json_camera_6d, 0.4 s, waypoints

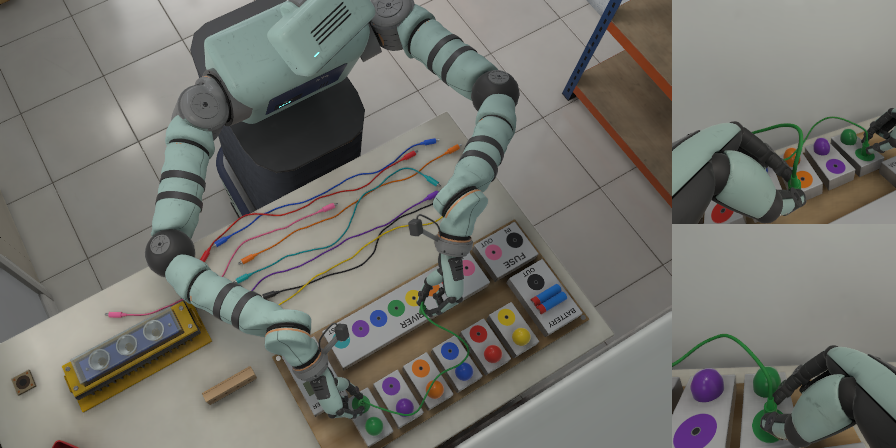R 40 324 1247, 63 30 71, 0 92 -39, 3, tips 13 29 104, 16 51 105, 5 38 53. L 159 147 1227, -53 60 61, -51 -79 34, 2, tips 12 -30 104, 14 -50 105, 6 -38 55. Base. Camera 2180, -1 -39 -92
{"right": {"position": [0.040, 0.324, 1.247], "rotation": [0.773, -0.251, -0.583, 0.003, 0.920, -0.391], "gripper": 0.003, "thumb": [0.013, 0.029, 0.104], "index": [0.016, 0.051, 0.105], "middle": [0.005, 0.038, 0.053]}, "left": {"position": [0.159, 0.147, 1.227], "rotation": [-0.683, 0.129, -0.719, -0.506, -0.793, 0.339], "gripper": 0.002, "thumb": [0.012, -0.030, 0.104], "index": [0.014, -0.050, 0.105], "middle": [0.006, -0.038, 0.055]}, "base": [0.000, 0.000, 0.000]}

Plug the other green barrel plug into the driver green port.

{"right": {"position": [0.023, 0.312, 1.219], "rotation": [0.772, -0.257, -0.581, 0.012, 0.920, -0.391], "gripper": 0.008, "thumb": [0.013, 0.025, 0.104], "index": [0.015, 0.054, 0.105], "middle": [0.005, 0.037, 0.057]}, "left": {"position": [0.137, 0.135, 1.241], "rotation": [-0.690, 0.133, -0.711, -0.501, -0.797, 0.337], "gripper": 0.000, "thumb": [0.013, -0.034, 0.103], "index": [0.014, -0.046, 0.104], "middle": [0.006, -0.038, 0.055]}, "base": [0.000, 0.000, 0.000]}
